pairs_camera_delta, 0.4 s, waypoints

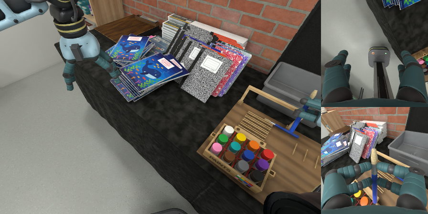R 451 -11 483, -9 -42 90, 98 11 15, 7, tips 19 -12 108, 19 11 108, -19 11 108, -19 -11 108. L -192 -82 444, 0 63 77, 98 -17 14, 112, tips 19 66 131, 19 -66 131, -19 -66 131, -19 66 131. Base. Camera 629, 0 -63 -78

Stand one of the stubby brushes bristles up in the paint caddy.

R: position x=-117 y=-33 z=+25 rotation rx=+27.6 ry=-5.0 rz=-14.9 grip=-7 thumb thumb_x=+0 thumb_y=+4 thumb_z=-2 index index_x=+0 index_y=-5 index_z=-3 middle middle_x=+0 middle_y=-7 middle_z=-5 ring ring_x=+0 ring_y=+6 ring_z=-4 | L: position x=+0 y=+3 z=+3 rotation rx=+0.1 ry=+0.1 rz=+0.0 | base forward=+0 left=+0 turn_left=+0.0
